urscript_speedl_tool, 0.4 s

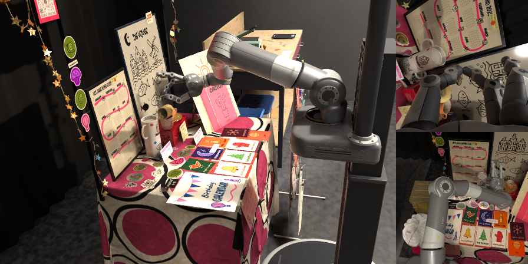R -193 604 1664, -97 26 2, -22 -88 43, 0, tips 0 -10 175, 30 95 176, 0 10 177, -30 95 176. Camera 913, -3 44 90, 100 8 0

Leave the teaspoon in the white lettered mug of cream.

speedl(in_tool([0.170, -0.071, 0.094, 0.14, -0.03, 0.17]), a=5)
rq_move(255)
set_thumb([0.000, 0.000, 0.000])
set_index([0.000, 0.000, 0.000])
set_middle([0.000, 0.000, 0.000])
set_ring([0.000, 0.000, 0.000])
